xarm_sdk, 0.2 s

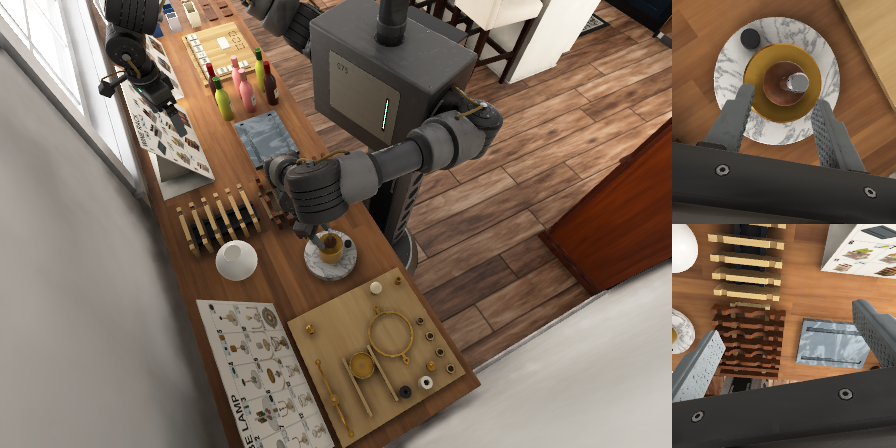R 483 -344 419, 0 0 -100, 0 -100 0, 110. L 350 72 137, -18 37 -91, 90 44 0, 50. Base. Camera 678 430 1079, -36 -33 -87, -69 72 0
right.set_servo_cartesian([483.1, -344.3, 418.5, -180.0, 0.0, -0.1])
right.set_gripper_position(850)
left.set_servo_cartesian([350.2, 71.5, 137.4, -179.8, -24.3, 115.8])
left.set_gripper_position(386)
base.move(0.0, 0.0, 0.0)

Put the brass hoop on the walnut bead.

right.set_servo_cartesian([482.9, -344.6, 418.5, -180.0, 0.0, -0.1])
left.set_servo_cartesian([374.2, 74.2, 163.0, -179.9, -22.5, 114.6])
left.set_gripper_position(317)
